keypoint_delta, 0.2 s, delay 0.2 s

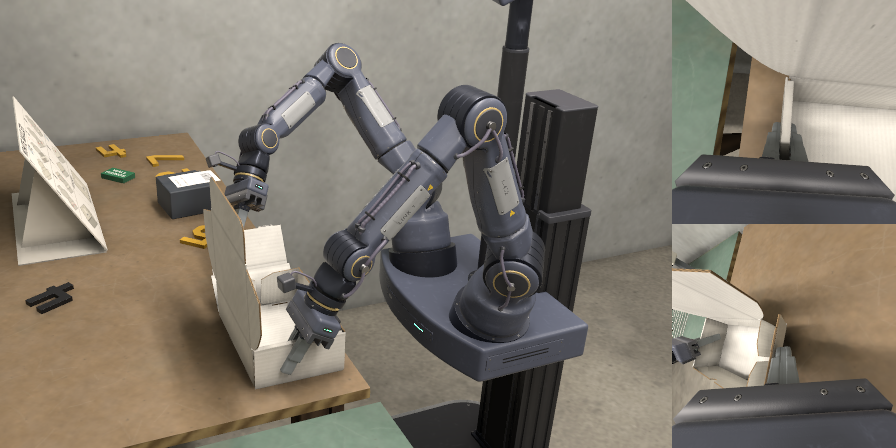R -195 728 1442, -19 72 -66, -56 48 68, 0. L -67 807 1119, -46 87 -18, -37 0 93, 9. Base. Camera 844, 1 43 90, 100 -2 0

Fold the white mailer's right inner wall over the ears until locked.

R502506487534470464485515516 L500500500503500492496500509 B500500500
